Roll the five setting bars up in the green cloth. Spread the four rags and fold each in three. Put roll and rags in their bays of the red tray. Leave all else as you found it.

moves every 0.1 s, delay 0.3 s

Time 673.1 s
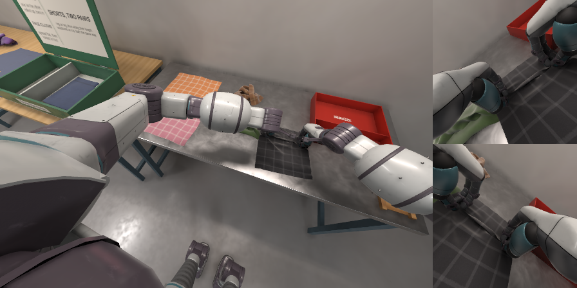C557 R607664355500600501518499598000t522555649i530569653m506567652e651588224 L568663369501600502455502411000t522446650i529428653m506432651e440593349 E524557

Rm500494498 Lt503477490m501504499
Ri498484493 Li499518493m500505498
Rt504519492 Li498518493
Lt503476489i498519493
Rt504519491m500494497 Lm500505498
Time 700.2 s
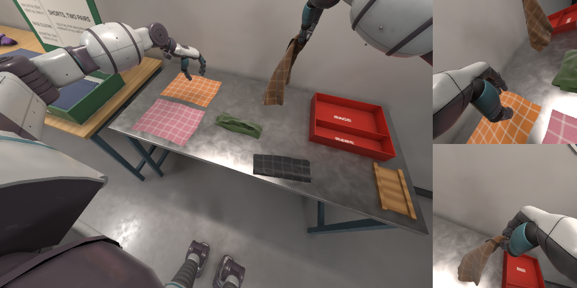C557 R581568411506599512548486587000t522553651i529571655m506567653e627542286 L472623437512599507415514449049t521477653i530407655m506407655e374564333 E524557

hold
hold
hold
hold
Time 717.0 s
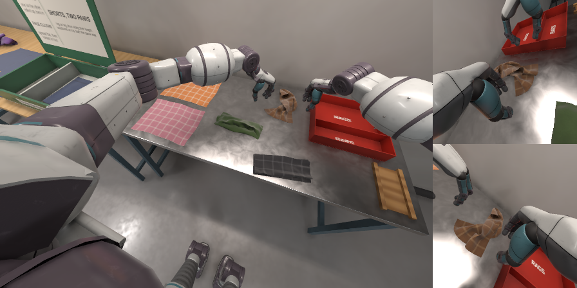C557 R614635396501600503514497599048t522524653i530592655m506592655e645568258 L561642418502600501409502459045t522474653i530410655m506409655e437577355 E524557

hold
R499504502500501500500e498499503 L504502499500501500500i500501500m500501500
R497509504500502500500e496501505 L509505499500502500500
R494513506500503500500 L514508499500503500500t500499500
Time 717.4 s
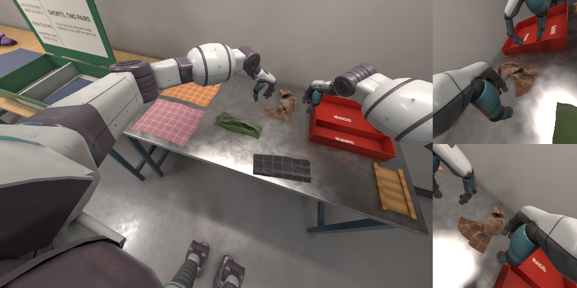C557 R614635393500600502513499599048t522524653i530592655m506592655e645568257 L562643418502600501409502459045t522474653i530410655m506409655e437577355 E524557

R493517507500504500500 L517511499500504500500
R491518508500505499500 L519511499500505500500
R491519508500505499500 L520511499500506500500
R491521508501505500500 L520512499500506500500
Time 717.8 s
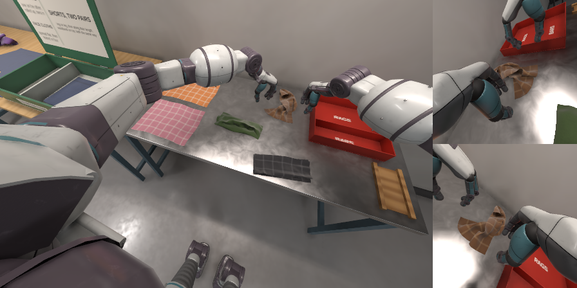C557 R613638395500600501516499599048t522524653i530592655m506592655e644569259 L565645418502600500408502462044t522474653i530411655m506410655e441578355 E524557

R491521508501505500500 L520513499500505500500
R492520507500504500500 L518513499501504500500
R492519506500503500500e490508510 L516513499501504500500
R495518505500503499500e493506507 L511513499
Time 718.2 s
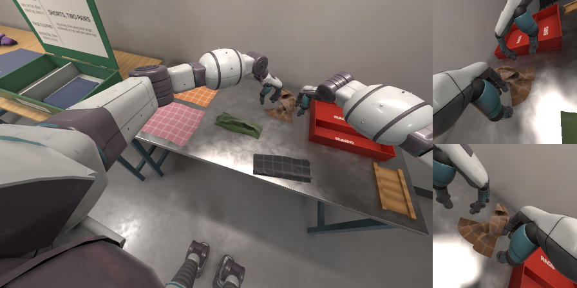C557 R609646398500600501523499597048t522524653i530592655m506592655e640574263 L573649418502600500405501469043t522474653i530411655m506410655e451581354 E524557

R497515504e494506505 L508511499500502499500
R498513502 L503510500
R500511500501501500500 L501509501
R500511499 L500511500
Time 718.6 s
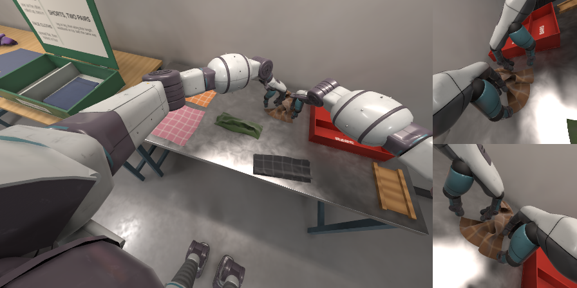C557 R606654401500600501528499596048t522524653i530592655m506592655e635578267 L580655417501600500403501475043t522474653i530411655m506410655e460583352 E524557

R500512499500500500500 L500512499
R500510501 L500510500
R500509501 L500509501
R500507500 L500508500
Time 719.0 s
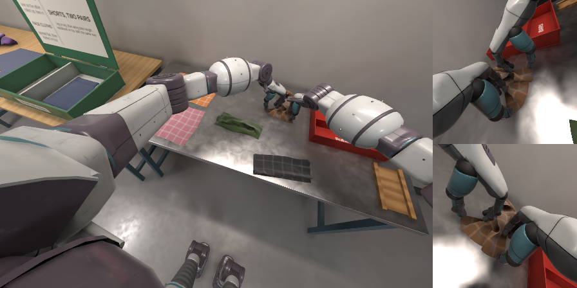C557 R606660401500600502529498596048t522524653i530592655m506592655e634581267 L581659417502600500403502476043t522474653i530411655m506410655e462586351 E524557

R500504500 L500505500e502498500
L500504500i500499500e501498501
Rt500499501 L500504500
R500503500
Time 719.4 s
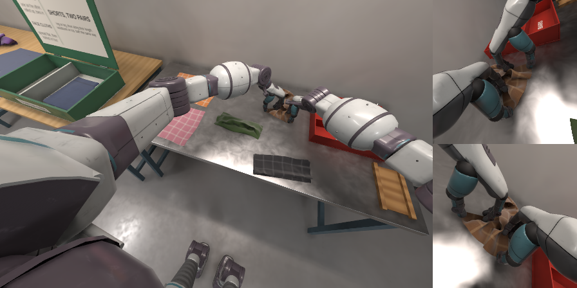C557 R606663401501600501529499596048t522524653i530592655m506592654e633583268 L581663417502600500403502476043t522474653i530411655m506410655e463587350 E524557

R500503500t500500501 Lt500499500i500502500m500501500
Rt500506499i500495499m500497499 Lt501494499i500505499m500502499
R500504500t501512498i500491499m500495499 Lt501488498i500508498m500504499
Rt501514497i500490498m500494499 Lt501487498i500508499m500504499
Rt501514497i500492498m500495499 L500504501t501487498i500507499m500504499
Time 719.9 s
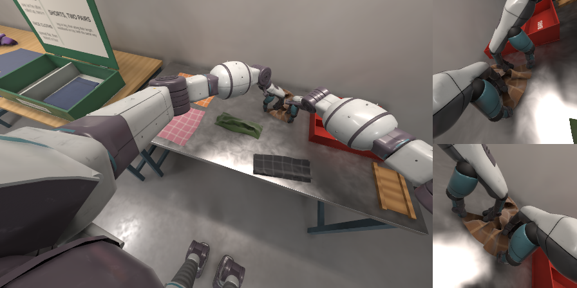C557 R606663402501600501529499596047t521525653i530592655m506592654e633583268 L581663418502600500403502476043t521473653i530411655m506411655e463587351 E524557

Rt501510498i500493499m500495499 L500503501t501488498i500507499m500505499
R500502499t500502500i500498500m500498500 Lt500494499i500504499
R500501499t500497502i500501501m500499501 L500502500t500500501i500501500m500502500
Rt499495502 Lt499504501i500499501m500501501
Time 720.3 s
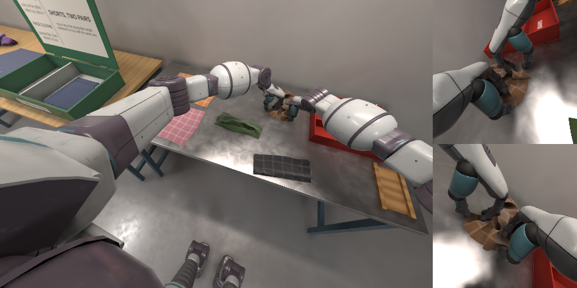C557 R606663402501600501529499596026t522538651i530582653m506586653e633583268 L581663417502600500403502476025t522463651i530419653m506415653e463587351 E524557

Rt499495502i500502501 Lt499506501i500498501
Lt499506502i500498501
Rt499495501i500502501 Lt500506502i500497501m500500501
Rt499493501i500504501m500502501 Lt500507502i500495501m500498501
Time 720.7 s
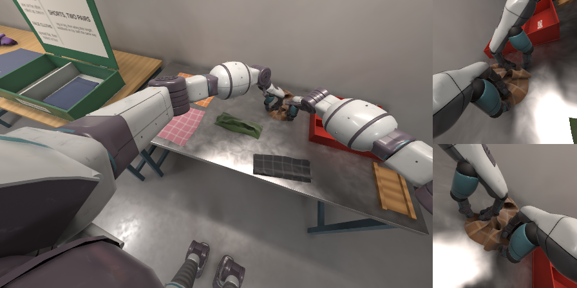C557 R605663401501600502529498596022t522539651i530581653m506584653e633583268 L581663417502600500403502476016t522457651i530423653m506418653e463587351 E524557

R500503499t499492501i500504501 Lt500509502i500495501m500497501
Rt500492502i500504501m500502501 Lt499509502i500495501
Rt500493501i500504500m500502500 Lt499509502
Rt500497501i500501500m500501500 Lt499507501i500500501m500501499
Ri500499500m500499500 L498504500i500501500m500501500
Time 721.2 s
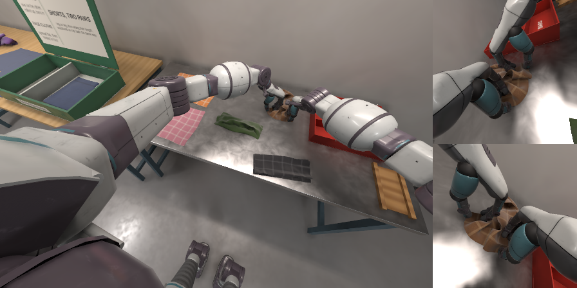C557 R605663401501600502529498596029t521535652i530584654m506585654e633583268 L581663417502600500403502476024t522461652i530418654m506417655e463587351 E524557

Rt500500501i500499500 Lt500502501i500502500m500502500
R500504499t500501500i500496500m500496500 Lt500498500i500504499m500501500
Rt501510498i500494499m500497499 L498504501t501492498i500507498m500502499
Rt502520495i500487497m500494498 Lt501485496i500511497m500505498
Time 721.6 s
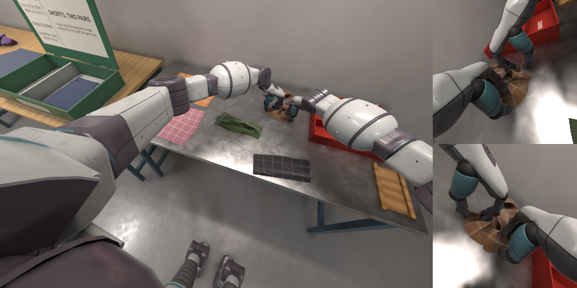C557 R605663401501600502529498596033t521532653i530586654m506586654e633583268 L581663417502600500403502476029t521466653i530416655m506417654e463587351 E524557

Rt502523493i500486496m500493497 Lt501487497
Rt501514496i500492498m500495499 Lt500492498i500504499m500503499
Rt500501500i500499500 Lt500499500m500501500
Rt500495503i500502502m500501502 Lt499503501i500498501m500500501
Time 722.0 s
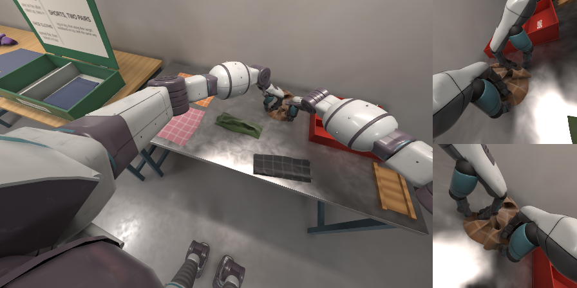C557 R605663401501600501529498596013t522545650i530576653m506580653e633583267 L580663417502600500403502476013t522456651i530426653m506420653e462587351 E524557

Rt499494503i500503502 Lt500502501i500499501
R500501500t499494502 Lt500502501
R500502499t499496502i500502501m500499501 Lt500496500i500503500m500502500
Ri500502501 L499502500t500495499i500504499m500503499
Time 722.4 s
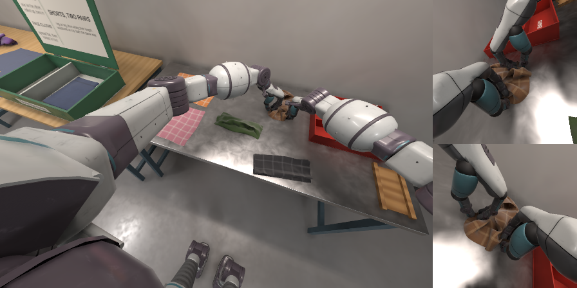C557 R605663401501600502529498596005t523549650i530573652m506577653e633583267 L580663417502600500403502476008t522453650i530427652m506422653e462587351 E524557

Rt500501500i500499500m500498500 Lt501488496i500508497m500505498
Rt500504499i500497499m500498499 Lt501489497i500508498m500505499
R500503499t501505498i500496499m500497499 Lt501489496i499507498m500504499
Rt501510497i500494498m500496499 L500501500t502487495i499510497m500504499
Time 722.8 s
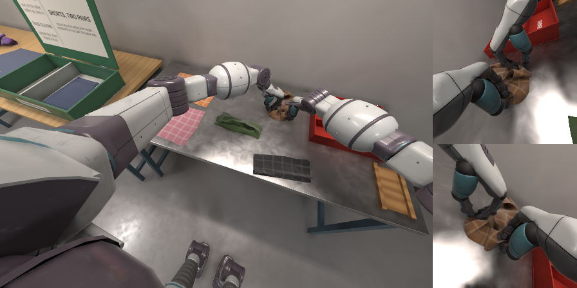C557 R605663401501600502529498596010t522545652i530575654m506576654e633583267 L580663417502600500403502476004t522451650i530429653m506424653e462587351 E524557

Rt501511496i500493498m500496499 Lt502488496m500504499
Rt501509497 Lt502492498i500508498m500502500
Rt501511496i500492497m500497499 Lt502491497i500509497m500502500
Rt502516494i499489496m500496499 L499502500
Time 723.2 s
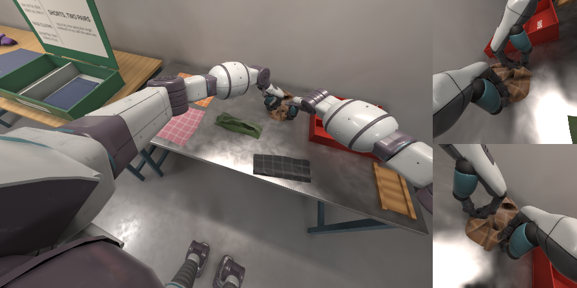C557 R605663400501600502529498596002t522550650i530571653m506573653e633583267 L580663417502600500403502476000t522447649i529431652m506429652e462587351 E524557

R500502499t503519492i499486495m500495498 Lt502489496i500510497m500503500
Rt503521491i499485494m500495498 Lt502489496i500509497
Rt503522491i500483494m500495498 Lt502489496
R500502500 Lt503485494i499512495m501504498
Rt503523490 Lt504480492i499515494m501506498
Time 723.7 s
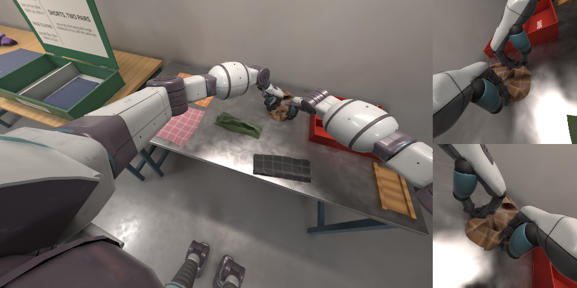C557 R605663400501600502529498596000t522552650i529571653m506569652e633583267 L579663417502600500403502476000t522445649i530434652m506431652e461587351 E524557

Rt503523490i499482493m501495499 Lt504480491i499516493
Ri499481493 Lt505480491i499517493
Rt503524490 Lt505479491m500505498
Rm500495498
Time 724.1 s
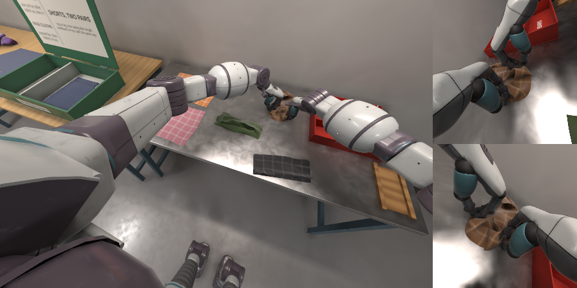C557 R605663400501600502529498596000t522552650i530571653m506567651e633583267 L579663417502600500403502476000t520444649i530433653m506434652e461587351 E524557

Rt504525489i500481492 Lt504479490i497518492
Ri500480492m500494497 Lt504479490m500506497
Rt503526489
Lt506478490
hold
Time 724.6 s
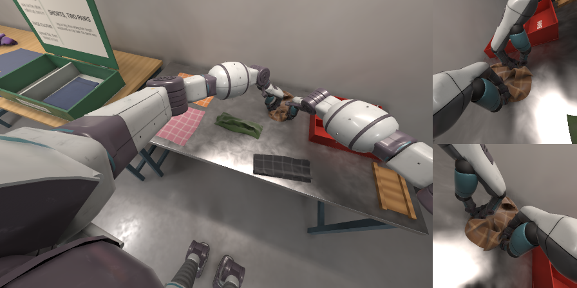C557 R605663400501600502529498596000t522552651i530571654m506567652e634583267 L579663417502600500403502476000t520443650i531433653m506435652e461587351 E524557

Rt503526488i498479492m501495498 Li503520492m501505498
hold
hold
Ri497479491m500494498 L500503500m500506497
hold
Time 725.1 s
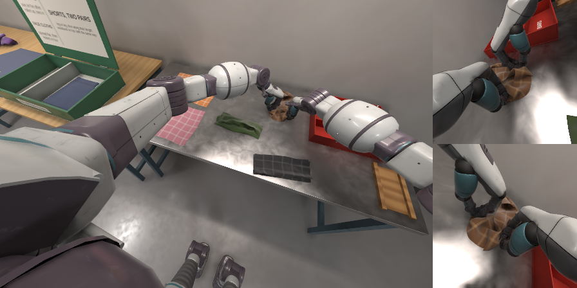C557 R605663400501600502529498596000t523553651i531571654m506565652e634583267 L579663417502600500403502476000t519443650i528433654m506435652e461587351 E524557

Rt503527487i498478491 L500503500500500501500
hold
Lt504478490
Rm501494497
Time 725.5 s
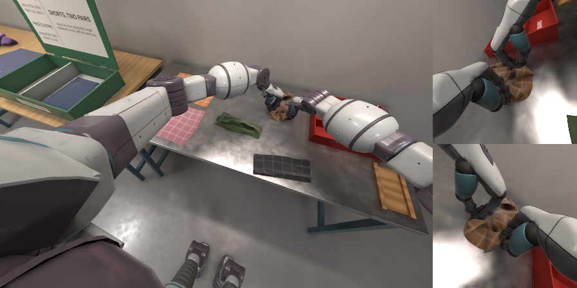C557 R605663400500600502529498596000t522552652i529571654m506565652e634583267 L579663417502600500403502476000t521442650i534435654m506436652e461587351 E524557

hold
R500502500 L499501501i495518492m501506497
R501499499 L499498501500498500500
R503495498 L498494502500497500500
R505489498e506491498 L497490501500496500500i502521491
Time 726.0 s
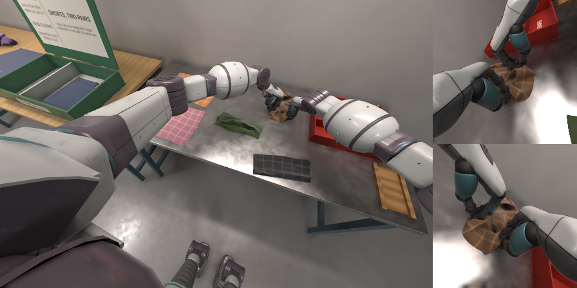C557 R605663400501600502529498596000t523552652i532570655m506564652e634583267 L579663417502600500403502475000t521442650i534435654m506436652e461587351 E524557

R506486498e506489498 L497486501500495500500t507477489
R506486497 L496487501500494500500
R504489497 L497489501500495500500i493513494m500508497
R503492498 L498492501500496500500t504483491i493509495
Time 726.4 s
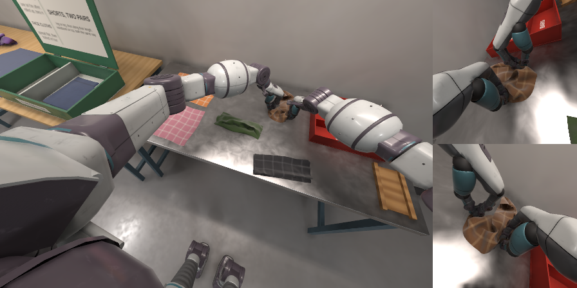C557 R606661399501600502529498596000t523552652i532570655m506565652e635581265 L578660417502600500404502472000t519442650i529433654m506435653e459585351 E524557

R502495500 L498495501
R502497500 L499497501i497513493
Lt507483492i499514493
Lt506485492i499512494m502508496
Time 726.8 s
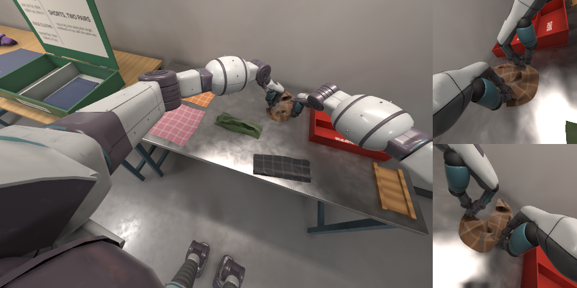C557 R608656398501600502529498596000t523552652i532570655m506565652e637579264 L577656418502600501406502465000t519437648i532441652m505434653e455583353 E524557

R500501500 Lt503492496i496505498m501505498
Lt501499499i496499501m501503499
R500500500 L500500500t500506502i497496502m500501500
Lt500512504i499494503m500499501
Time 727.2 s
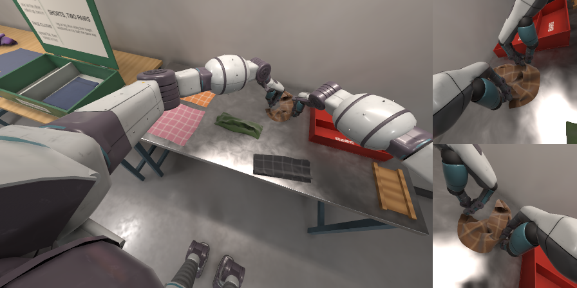C557 R608655398501600502529498596000t523552652i532571655m506565652e637578264 L577655418502600501407502464000t521435648i535444651m505434653e455583353 E524557

Lt500512503i500494503
Lt500512503i501494503m500498501
Lt499511502
Li502493502
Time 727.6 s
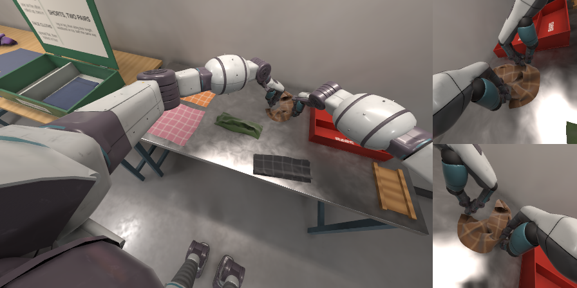C557 R609655398501600502529498596000t523552652i532571655m506564652e637578264 L577655418502600501407502464000t519437648i532440653m505434654e455583353 E524557

Lt498511503i503492503m499497502
Lt498511503
Lt497511502i503491503m499496502
Li503492502
Lt500505501i501497501
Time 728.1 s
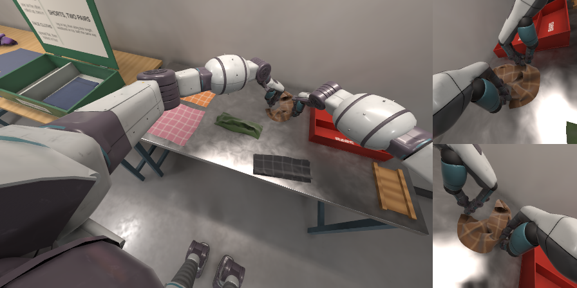C557 R609655398501600502529498596000t523552652i532571655m506564652e637578264 L577655418502600501407502464000t518439647i532442653m505435654e455583353 E524557

L501501500500501498500t502510503i500492502m500492501
L501500500501502497500t502521503i498480501m500482500
L501501500501502496500t502526502i498478500m501483499
L502500499501503495500t502519501i498481499m502485499
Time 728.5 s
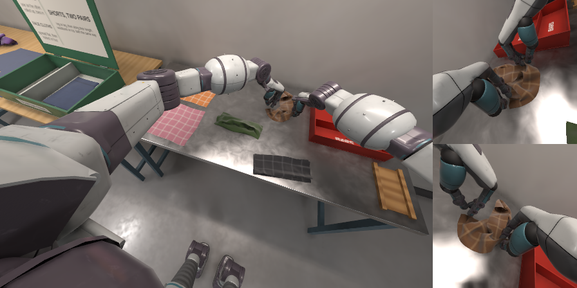C557 R609655398501600502529498596000t523552652i532571655m506564652e637578264 L577655418502600501407502464000t516450649i536433656m504431656e455583353 E524557

L503501498501504494500i498489498m501490500
L503501498502504493500t502503501i498496498m501494500
L503500499502504493500i498499499
L503501499502505493500i499500499
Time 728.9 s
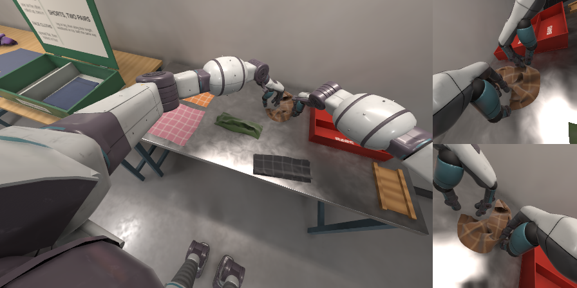C557 R609655398501600502529498596000t523552652i532571655m506564652e637578264 L578655418508600502406508468042t518474652i534411657m504413655e453585352 E524557

L503501499502505492500
L503501500501504492500i499500499
L503502500501504492500t501499500m500501499
L503501499502504493500i499500500
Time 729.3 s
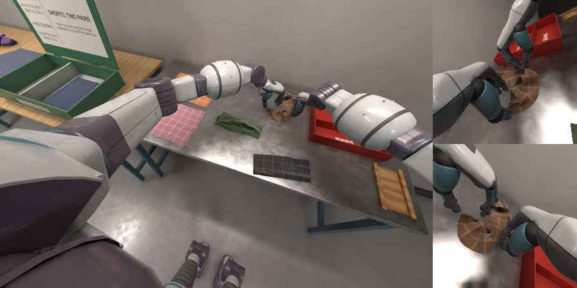C557 R609655398501600502529498596000t523552652i532571655m506564652e637578264 L580655417517598504405518474050t520477653i531407655m505407655e451589350 E524557

L503502498502504493500
L503500500502504494500
L502501500501503495500
L502501500501502496500
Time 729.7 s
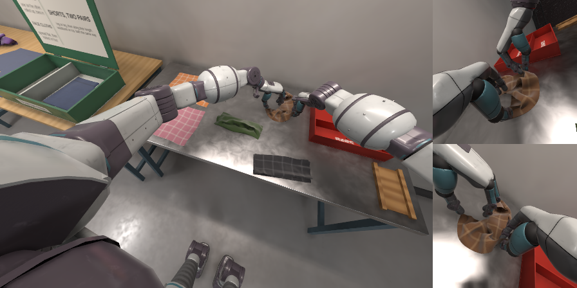C557 R609655398501600502529498596000t523552652i532571655m506564652e637578264 L581655417528596505406528481049t521477653i530407655m505408654e450595348 E524557

L501502500501501497500
L501502499500501498500
L500503500
L500507500
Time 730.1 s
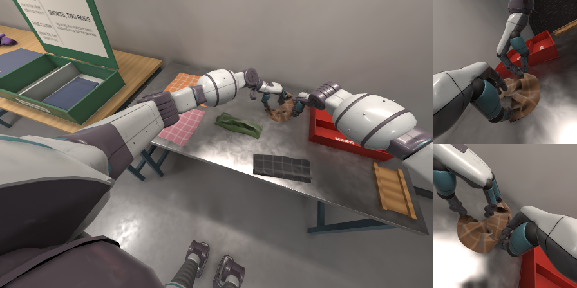C557 R609655398501600502529498596000t523552652i532571655m506564652e637578264 L583655417535593506408536486048t521476653i530408655m505408654e451599345 E524557

L500511500
L500511500
L500509500
L500507500
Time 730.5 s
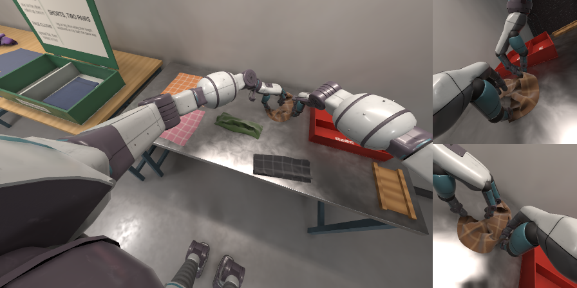C557 R609655398501600502529498596000t523552652i532571655m506564652e637578264 L583656417537593505408538487048t521476653i530408655m505408654e452600344 E524557

Le500499501
hold
R501501500 L499504500t501502501
R502500499 L498504500t501503501
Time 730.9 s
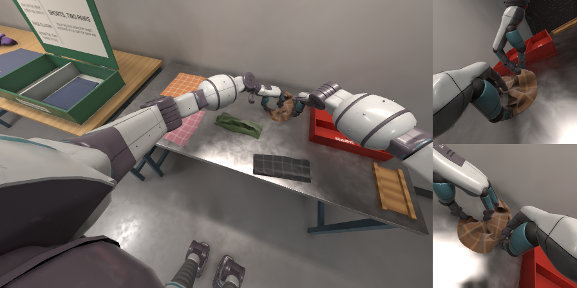C557 R609655398501600502529498596000t523552652i532571655m506564652e637578264 L583660417537593505408538487047t521475653i530408655m505408654e453602343 E524557

R502501497 L495504499500499500500
R502501495 L493504499500498501500t500505501
R503501495 L491503499500498501500t500506501
R503501495 L490503500500498501500t500508501
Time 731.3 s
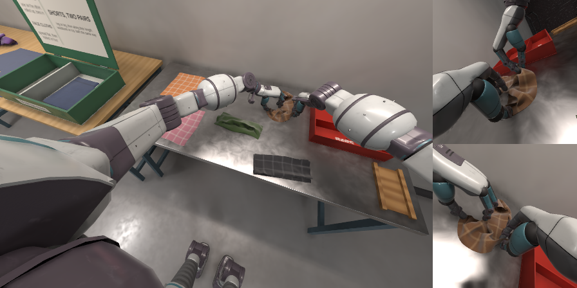C557 R609655398501600502529498596000t523552652i532571655m506564652e638578264 L583660417537593505408537487045t521473653i530408655m505408654e452601344 E524557

R503502494 L490504500500498501500t500508501
R503502494 L490504499500498501500t500509501
R504501495 L490504499499498501500
R503501496 L491504500499498501500t499509501
